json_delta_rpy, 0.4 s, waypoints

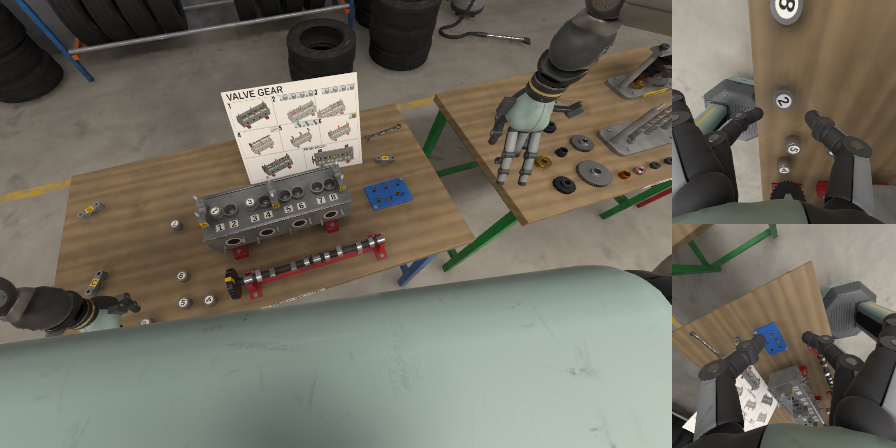R 492 -442 315, -1 0 -100, -99 17 1, 42, tips 0 -31 145, 23 102 129, 0 29 147, -23 102 129. L 252 501 70, 0 0 -100, 99 16 0, 48, tips 0 34 145, 23 -103 129, 0 -32 147, -23 -103 129. Base. Camera 116 -8 783, 44 -6 -90, -13 -99 0

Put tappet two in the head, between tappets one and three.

{"right": {"position": {"x": -0.1, "y": 0.1, "z": 0.2}, "rotation": {"roll": 0.1, "pitch": 0.0, "yaw": 0.0}, "thumb": {"thumb_x": 0.0, "thumb_y": -0.8, "thumb_z": -0.1}, "index": {"index_x": 0.0, "index_y": -0.2, "index_z": 0.0}, "middle": {"middle_x": 0.0, "middle_y": 0.3, "middle_z": -0.1}, "ring": {"ring_x": 0.0, "ring_y": -0.2, "ring_z": 0.0}}, "left": {"position": {"x": -1.0, "y": 0.9, "z": -42.2}, "rotation": {"roll": 0.0, "pitch": -0.3, "yaw": 0.0}, "thumb": {"thumb_x": 0.0, "thumb_y": 0.4, "thumb_z": 0.1}, "index": {"index_x": 0.0, "index_y": 0.1, "index_z": 0.1}, "middle": {"middle_x": 0.0, "middle_y": 0.1, "middle_z": 0.0}, "ring": {"ring_x": 0.0, "ring_y": -0.2, "ring_z": -0.2}}, "base": {"forward": 0.0, "left": -0.1, "turn_left": 0.0}}
